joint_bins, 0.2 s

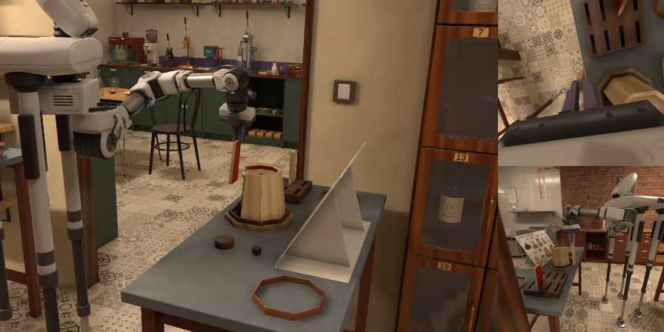R joints -70 110 75 110 83 106 -103, 682 154 227, 7 32 -95, 89 -45 -8, 9. Torso joints 594. Base. Camera 562 -1429 587, 10 96 -27, 100 -9 3

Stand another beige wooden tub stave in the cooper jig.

136 132 125 144 117 130 103 0 128 128 128 128
